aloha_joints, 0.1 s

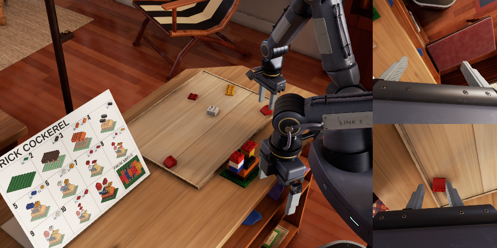R joints 27 11 -52 125 9 29 84, 136 -493 66, 0 0 -100, 20 -98 0, 43. L joints -35 29 -6 86 -15 75 35, 444 41 268, 0 0 -100, 0 100 0, 110. Torso joints 511. Base. Camera 929 653 1084, -30 -71 -64, -92 38 1
[-0.609, 0.510, -0.100, 1.508, -0.263, 1.313, 0.609, 1.00, 0.472, 0.201, -0.905, 2.177, 0.165, 0.506, 1.465, 0.39, 0.511, 0.000, 0.000, 0.000]

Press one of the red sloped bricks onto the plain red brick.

[-0.609, 0.509, -0.100, 1.508, -0.263, 1.313, 0.609, 1.00, 0.582, 0.262, -0.862, 2.150, 0.296, 0.492, 1.418, 0.39, 0.511, 0.000, 0.000, 0.000]
